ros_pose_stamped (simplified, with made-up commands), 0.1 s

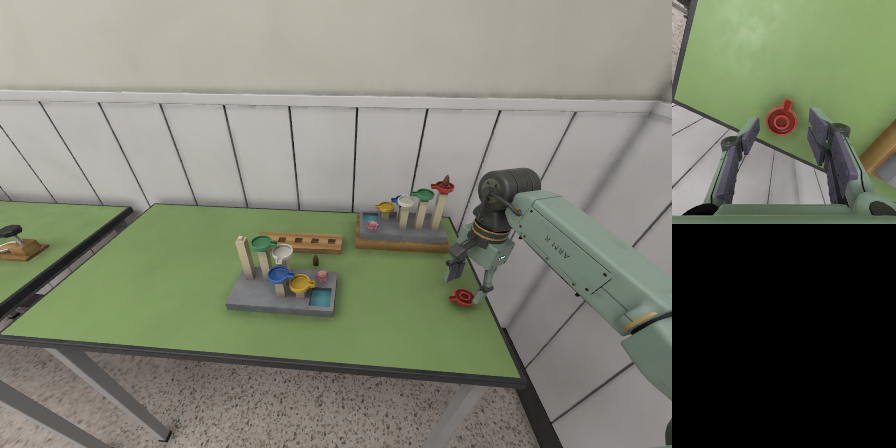R 614 -340 64, 0 1 -100, 95 32 0, 62. Base. Camera 243 -8 530, 80 -8 -59, -10 -100 0
pose: {position: {x: 0.6138, y: -0.3399, z: 0.0640}, orientation: {x: -0.582, y: -0.813, z: -0.001, w: 0.003}}
gripper: {position: 0.0620}
base: {forward: 0.0000, left: 0.0000, turn_left: 0.000}

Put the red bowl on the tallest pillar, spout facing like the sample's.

pose: {position: {x: 0.6120, y: -0.3488, z: 0.0490}, orientation: {x: -0.581, y: -0.814, z: 0.000, w: 0.002}}
